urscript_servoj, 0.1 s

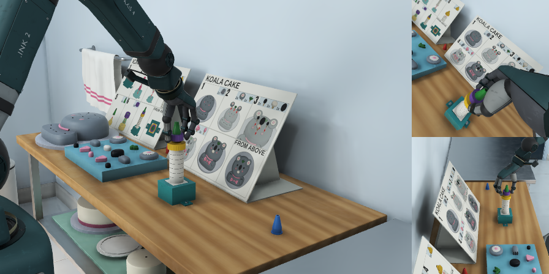R joints -20 24 105 12 17, 609 231 968, -1 18 -98, 99 13 1, 39, tips 15 19 125, 21 73 126, 4 73 125. Torso joints 587. Base. Camera -116 -687 1285, 64 72 -27, 75 -66 1
servoj([-0.3576, 0.4211, 1.8352, 0.2104, 0.2911])
rq_move(152)
set_thumb([0.015, 0.019, 0.125])
set_index([0.021, 0.073, 0.126])
set_middle([0.004, 0.073, 0.125])
set_torso([0.587])
set_base([0.000, 0.000, 0.0000])

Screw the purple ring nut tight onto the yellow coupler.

servoj([-0.3825, 0.4323, 1.7948, 0.2558, -0.1035])
rq_move(154)
set_thumb([0.015, 0.020, 0.125])
